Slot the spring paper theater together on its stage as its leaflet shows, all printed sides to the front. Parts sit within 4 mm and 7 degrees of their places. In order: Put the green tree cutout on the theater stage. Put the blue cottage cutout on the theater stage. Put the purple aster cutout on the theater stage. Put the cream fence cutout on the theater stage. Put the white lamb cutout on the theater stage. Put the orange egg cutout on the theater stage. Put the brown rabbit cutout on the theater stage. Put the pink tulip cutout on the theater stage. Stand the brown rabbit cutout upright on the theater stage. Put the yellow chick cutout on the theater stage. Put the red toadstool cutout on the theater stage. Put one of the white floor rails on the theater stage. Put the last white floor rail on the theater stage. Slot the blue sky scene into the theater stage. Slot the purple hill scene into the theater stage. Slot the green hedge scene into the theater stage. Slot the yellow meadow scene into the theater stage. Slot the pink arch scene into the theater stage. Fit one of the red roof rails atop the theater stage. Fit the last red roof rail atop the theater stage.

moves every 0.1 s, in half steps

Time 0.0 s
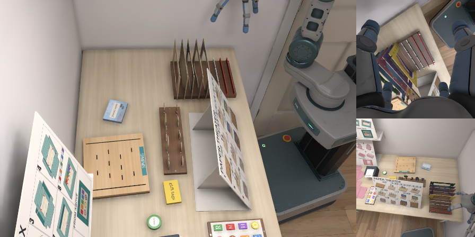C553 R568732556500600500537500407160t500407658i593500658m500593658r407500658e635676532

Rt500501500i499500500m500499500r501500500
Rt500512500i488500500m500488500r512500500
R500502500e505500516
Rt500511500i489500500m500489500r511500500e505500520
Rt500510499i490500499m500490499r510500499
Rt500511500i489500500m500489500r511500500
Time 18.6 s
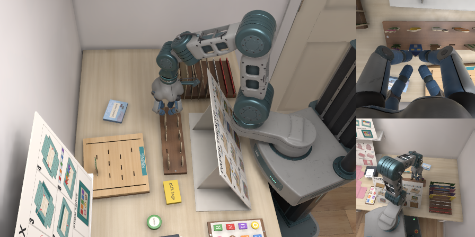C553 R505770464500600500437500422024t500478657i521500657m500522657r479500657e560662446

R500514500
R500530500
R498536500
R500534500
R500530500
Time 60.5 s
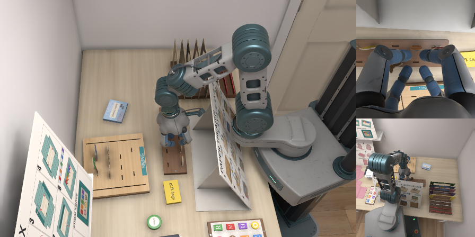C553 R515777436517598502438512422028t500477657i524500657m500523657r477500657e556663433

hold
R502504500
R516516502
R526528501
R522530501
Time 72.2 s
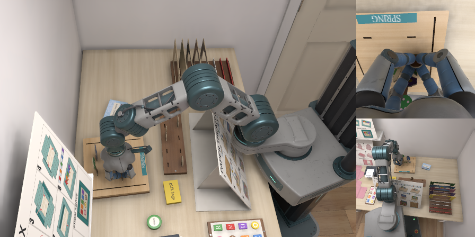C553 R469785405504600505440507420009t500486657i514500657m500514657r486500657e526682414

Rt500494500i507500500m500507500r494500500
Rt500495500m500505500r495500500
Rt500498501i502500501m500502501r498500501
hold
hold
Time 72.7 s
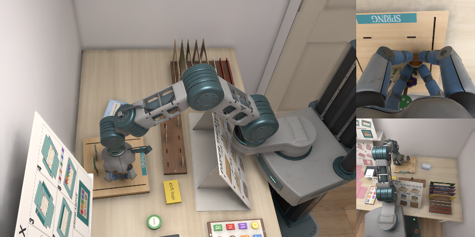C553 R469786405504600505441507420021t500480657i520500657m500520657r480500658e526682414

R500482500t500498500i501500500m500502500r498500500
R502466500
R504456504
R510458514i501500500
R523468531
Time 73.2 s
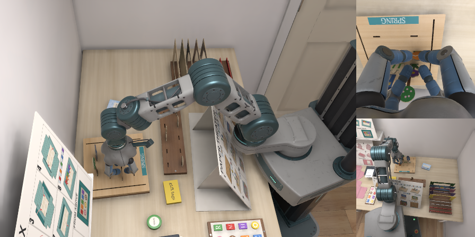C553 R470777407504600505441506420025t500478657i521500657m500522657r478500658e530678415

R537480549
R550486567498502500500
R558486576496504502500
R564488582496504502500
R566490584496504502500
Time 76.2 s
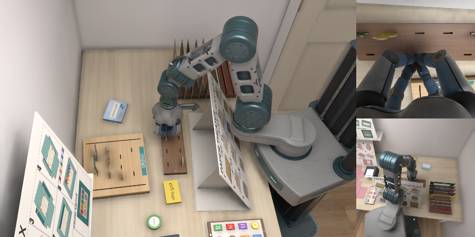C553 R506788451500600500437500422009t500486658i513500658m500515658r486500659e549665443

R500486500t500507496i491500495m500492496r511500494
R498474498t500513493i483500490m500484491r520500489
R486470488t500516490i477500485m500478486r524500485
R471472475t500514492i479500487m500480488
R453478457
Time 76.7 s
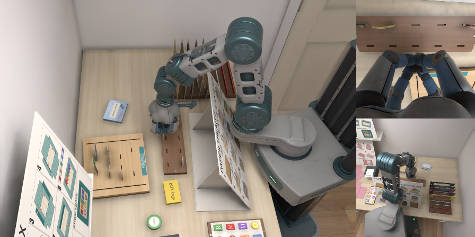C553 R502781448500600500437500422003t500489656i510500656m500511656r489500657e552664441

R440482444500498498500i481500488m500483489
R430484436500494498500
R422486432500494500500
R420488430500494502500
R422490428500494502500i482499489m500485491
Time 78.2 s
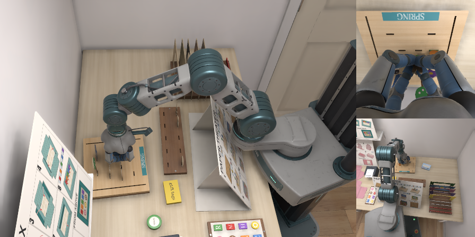C553 R467780417500600500442500418001t500489656i507500655m500509655r489500657e529678424

R500500502i486498492m498487493r523498486
R500504504504498498500i485498491m498487492r523498486
R500508504508498494500i485498490m498486491r523498485
R500510502508500496500i484497490m498485491r523498486
R500510500506500498500i484497490m498485491r523497486
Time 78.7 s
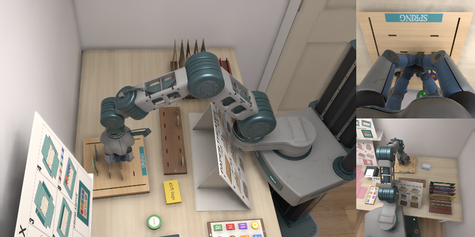C553 R467782418502600505443505418003t500489656i509500656m500511656r489500657e527679422

R500508500i483497490m498484491r523497486
R500508500i483497489m498484490r523497485
R500508500i482497489m498484490r523497485
R500506500t499513493i482497489m498483490r523497485
R500506500t499508495i488498493m498490494r517498490
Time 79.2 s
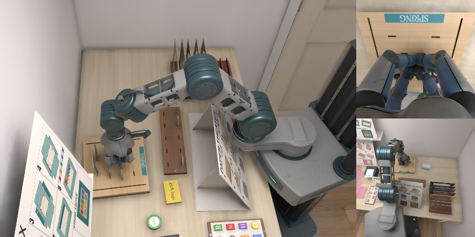C553 R467783418503600505443506418003t500490656i510500656m500512656r489500657e526680422

R500508500t499509495i487498492m498489493r518498489
R500510500t499511494i485498491m498486492r520498488
R500500500t499512494i483497490m498483491r523498486
Rt499512493i482497489m498483490r523498485
Rt499512493i482498489m498482490r523498485
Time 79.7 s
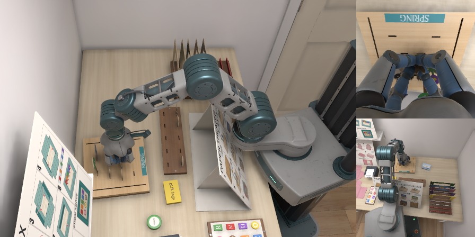C553 R467783418503600505443506418003t500491656i510500656m500512656r489500657e526681422

Rt499512493i482498489m498482489r524498484
Rt499511493i482498489m497482489r524498484
Ri482498489m497482489r524498484
Rt499511494i483498490m497483490r523498485
R500498498t499507497i488498494m498489494r518498489
R500496500t499507497i488498494m498489494r518498489
R500494500498506502500t499507496i488498493m497489494r519498488
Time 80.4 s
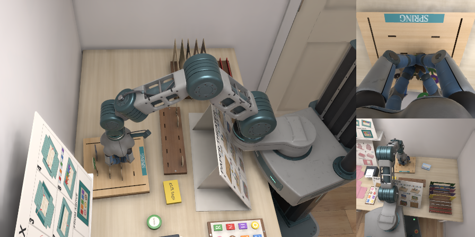C553 R467783418503600505443506418003t500490656i511500656m500513656r489500657e526680422

R502496498496516504500t499508496i488498493m497488494r519498488
R502500496496516504500t499508496i488498493m497488494r519498488
R502504498t499507496i488498493m497488494r519498488
R500504500t499507496i488498494m497488494r519498488
R500504502t499507496i488498494m497488494r519498488
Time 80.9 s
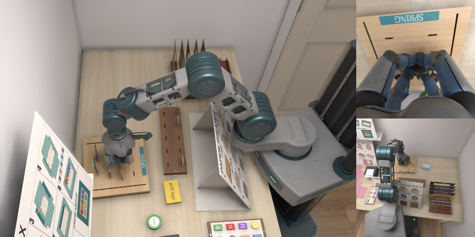C553 R467783417501600503436503423004t500490656i511500656m500513656r489500657e527679422

R500506500t499507496i488498493m497488493r519498488
R500508500t499507496i487498493m497488494r519498488
R500508500t499507496i487498493m497488494r519498488
R500512500t499509495i485498491m497486492r520498487
R500514500t499510495i482498490m497484491r521498487
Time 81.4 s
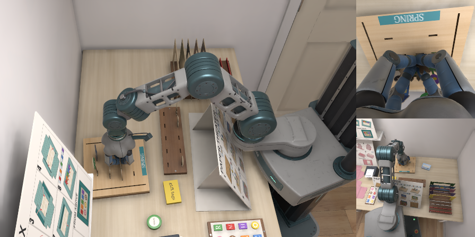C553 R467785417501600503436503423001t500492655i511500657m500512656r493500655e527680422

R500512502t500510494i480498487m497482489r518500489
R500510502i480500487m500481488r517500489
Rm500481489
Ri480500488
hold
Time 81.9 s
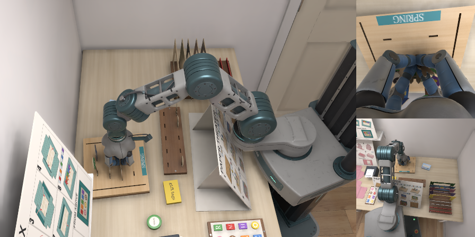C553 R467786417501600503436503423002t500491656i511500656m500512655r492500655e526681422

hold
R500500500
Rr519500488
Rt500511493r518500488
Ri480500487m500482488
Rt500510493r517500488
Rt500505496i487500492m500489493r510500493
Rt500499500i497500498m500498499r501500499
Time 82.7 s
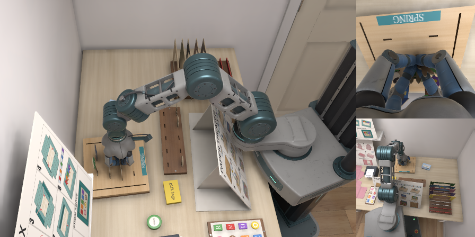C553 R467786417501600503436503423004t500490655i511500656m500512656r492500655e526681422

Rt500498501i499500499m500499500r498500500
Rt500498501m500499500
Rm500498499
hold
Ri497500499
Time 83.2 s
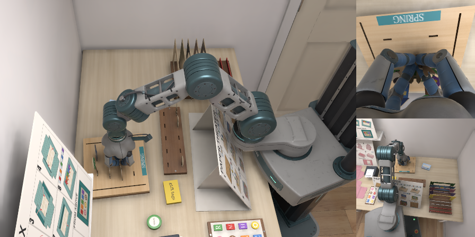C553 R467786417501600503436503423008t500487656i512500656m500514656r489500656e526681422

Rt500505497i490500495m500491495r508500496
Rt500510494i482500489m500483490r516500490
Rt500509495i483500490m500484491r515500491
Rt500502499i493500497m500493497r504500498
Rt500498501i498500500m500498500r499500501
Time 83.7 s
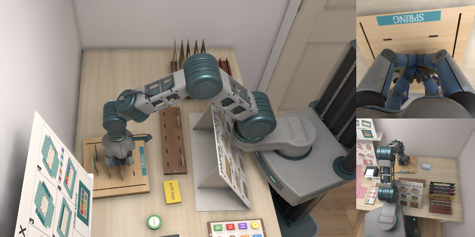C553 R467786417501600503436503423006t500488655i511500656m500513656r491500655e526681422

Rm500498500r499500501
hold
hold
hold
Rt500501500
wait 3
R500500500
R500498500t500499500i498500499m500498499r499500500
R500496500t500496501i503500500m500502500r494500501
Rt500492501i507500500m500505500r490500501
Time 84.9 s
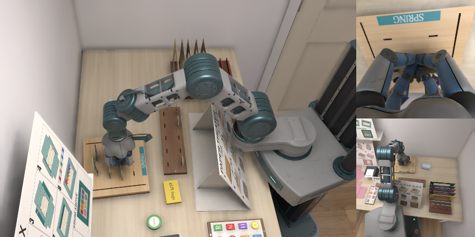C553 R467786417501600503436503423009t500486656i512500657m500514657r489500656e526680422

Ri507500500r491500501
Ri506500500m500504500r494500501
Rr498500501
Rt500501500i501500500
R500498500t500497500i504500500m500504500r496500500
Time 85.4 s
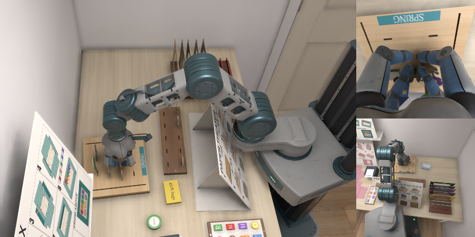C553 R467785417501600503436503423022t500479657i520500657m500520657r479500658e526680422

R500484500r497500500
R500466500t500498500
R500452500
R502448504
R510458516
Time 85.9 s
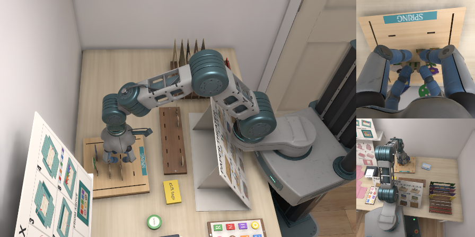C553 R467778417501600503436503423028t500477657i523500657m500523657r476500658e530677423

R521472531
R533484551500500498500
R544490567500500496500
R552494579498500494500
R556496584498500492500
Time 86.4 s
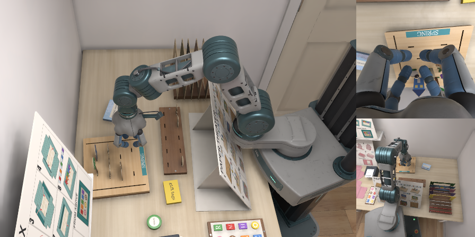C553 R477772431503600502436503423028t500477657i524500657m500523657r476500658e538671431

R558496588500500492500
R558498588500500490500
R558500586500498490500
R556500586500498492500
R558500586500500492500
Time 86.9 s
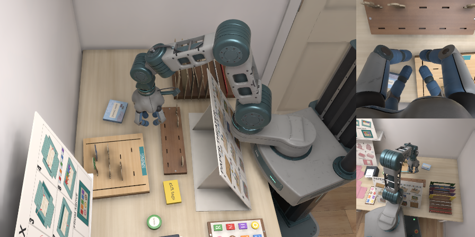C553 R493771455510600501437507422028t500477657i524500657m500523657r476500658e546667442

R558500586500500492500
R554502583
R550504575500500496500
R546506561
R537510547
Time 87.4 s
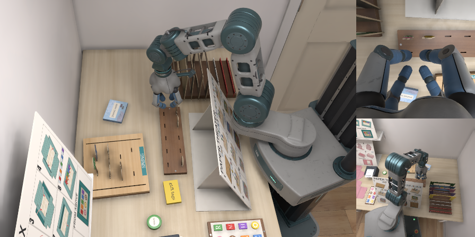C553 R506772474513599501438509422028t500477657i524500657m500523657r476500658e552665452

R523516529
R512520514
R504516504
hold
hold
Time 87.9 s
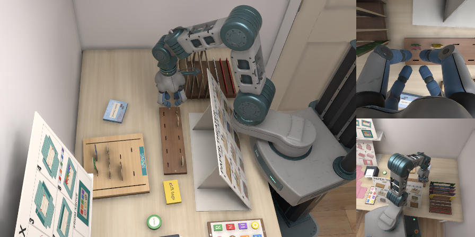C553 R510776479514599501438509422028t500477657i524500657m500523657r476500658e552666455

hold
R514514500502500500500
R528528501
R526530501
R512524502
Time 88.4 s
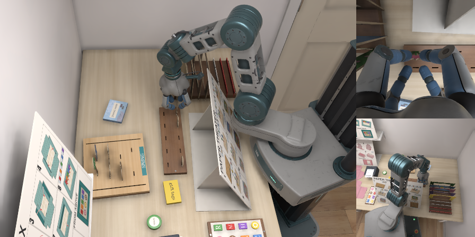C553 R514780480514599502438510422028t500477657i524500657m500523657r476500658e552666456

R504522502
R504522500t500504500i496500500m500496500r505500500
R502516500
R502510500t500504500i496500500r505500500
R500504500t500504500i496500500m500496500r505500500
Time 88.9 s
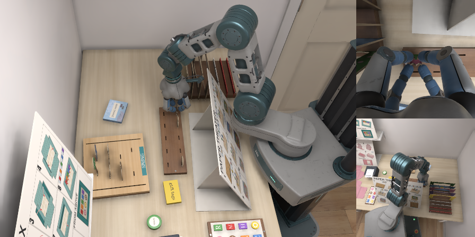C553 R515785480514599502438510422020t500481657i520500657m500520657r481500658e549667457

Rt500504500i496500500m500496500r505500500
Rt500504500i496500500m500496500r505500500
Rt500505500i496500500m500496500r505500500
Rt500505500i496500500m500496500r505500500
Rt500499500i496500500m500496500r501500500
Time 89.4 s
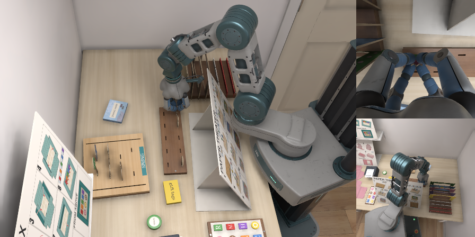C553 R515785480514599502438510422009t500486658i515500657m500515657r487500658e549667457

Ri495500500m500496500
Rt500504498i497500498m500497498r506500497
Rt500511495i489500494m500489494r515500492
Rt500516493i481500488m500481488r522500487
Rt500515492i478500487m500479487r524500486
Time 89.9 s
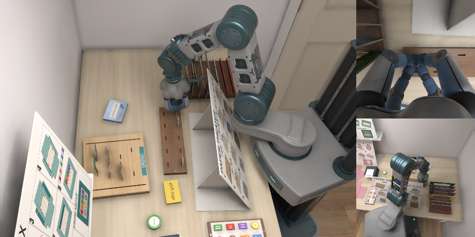C553 R515785480514599502438510422005t500488657i512500657m500512656r489500657e549667457

R500488500i479500487r523500486
R500474498i480500487
R488472490
R473476481i481500488
R455482463500500500500
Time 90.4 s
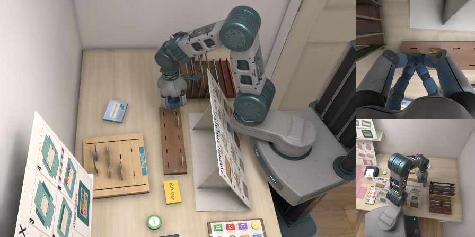C553 R511779477514599502438510423004t500489657i511500656m500512656r489500657e551666455

R444486446500498502500
R436488434500498506500
R432488426498496506500
R432488422498496508500
R432490420498496508500
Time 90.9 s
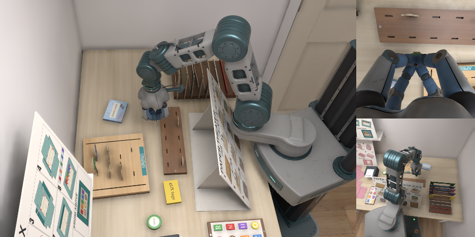C553 R494776458509600502439507421004t500489657i511500656m500512656r489500657e545667446

R434490420498496508500
R434490422498496508500
R432490422500496508500
R434492422500496506500
R438496426498498506500t500514492i482501488r522501486
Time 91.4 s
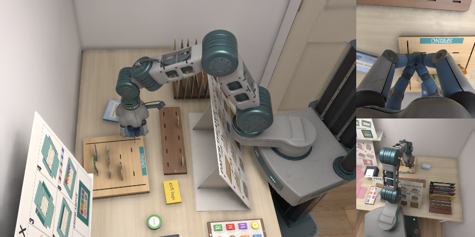C553 R476774437503600502442503419004t500489657i511500656m500512656r489500657e537671435

R444498436498498504500i482501489m501481489r522501486
R453502447i482501489r522501486
R463506457i482502489r522502486
R477514475500500502500i482502489r523502486
R492520490i482502489r523502486
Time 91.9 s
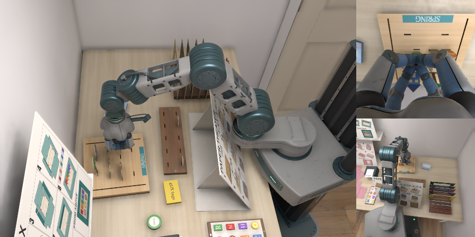C553 R466776426502600501442502418004t500489656i511500656m500511656r489500657e529677429

R498514498i482502489r523502486
Ri482502489r523502486
R500500500i482502489m501481489r523502486
Ri482502489m501481489r523502486
Ri482502489m501481488r523502485
R502504502500498504500i482502489m501481488r523502485
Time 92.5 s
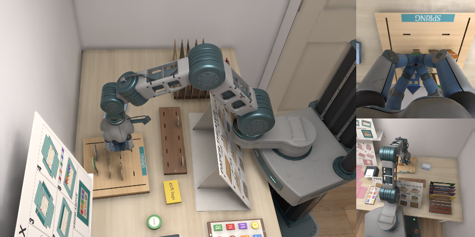C553 R466777426502600501442502418004t500489657i511500656m500511656r489500657e528678428

R504508502500498506500i482502489m501482488r523502485
R502510502i482502490m501482489r523502486
R500510502502500502500i482503490m501482489r523502486
R500510500i482503489m501482489r523503485
R500508498i482503489m501482489r523503485
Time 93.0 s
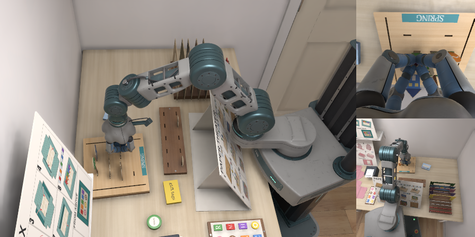C553 R466780426499600502443501418004t500489657i512500656m500511656r489500657e529677428

R500506500i482503489m501482489r523503485
R500504502i482503489m501482489r523503485
R500506502i482503489m501482489r523503485
R500506500i482503489m501482489r523503485
R500508500i482503489m501482489r523503485
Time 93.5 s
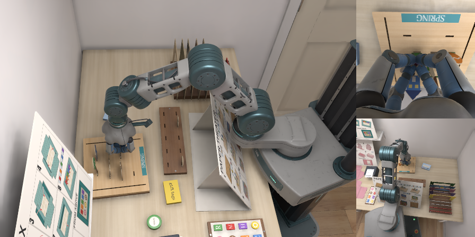C553 R466781426498600502443501418004t500489656i511500656m500511656r489500657e528678428

R500512500i482503489m501482489r523503485
R500514500i482503489m501482489r523503485
R500500500i483503490m501482489r523503485
Ri483503490m501482489r523503485
Ri483503490m501482489r523503485
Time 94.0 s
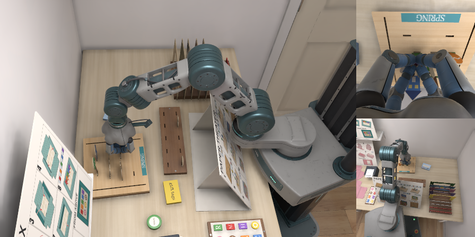C553 R466781426499600502443501418004t500489656i511500656m500511656r489500657e528678428

Ri483503490m501482489r523503485
Ri483503490m501482489r523503485
Ri483503490m501482489r523503485
R500498500i483504490m501482489r523503485
R500494500i483504490m501482489r523503485
R500492502498498502500i483504490m501482489r523503485
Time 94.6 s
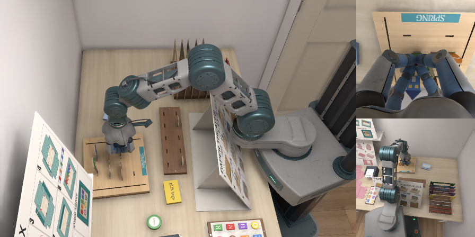C553 R466781426499600502443501418004t500489656i511500656m500511656r489500657e528678428

R502496504492496506500i483504490m502482489r523504485
R502500504490496508500i483504490m502482489r523504485
R502502504i483504490m502482489r523504485
R500504500i483504490m502482489r523504485
R500504500i483504490m502482489r523504485
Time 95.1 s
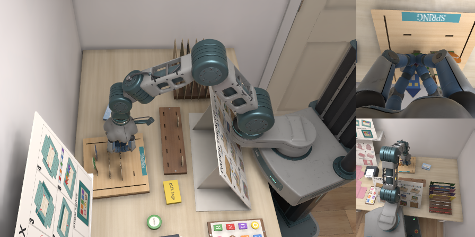C553 R466781427494600497445495417004t500489656i511500656m500511656r489500657e530676431

R500504500i483504490m502482489r523504485
R500506500i483504490m502482489r523504485
R500510500i483504490m502482489r523504485
R500514500i483504490m502481489r523504485
R500500500i483504490m502482489r523504485
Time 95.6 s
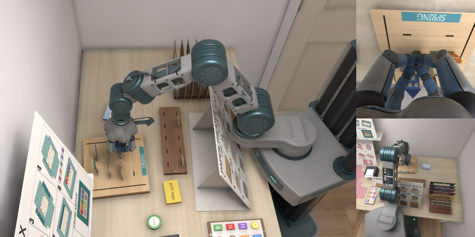C553 R466781427494600497445494417004t500489656i511500656m500511656r489500657e530676431

Ri484504490m502482489r523504485
Ri483504490m502481489r523504485
Ri483504490m502481489r523504485
Ri483504490m502481489r523504485
Ri483504490m502481489r523504485
Ri483504490m502481489r523504485
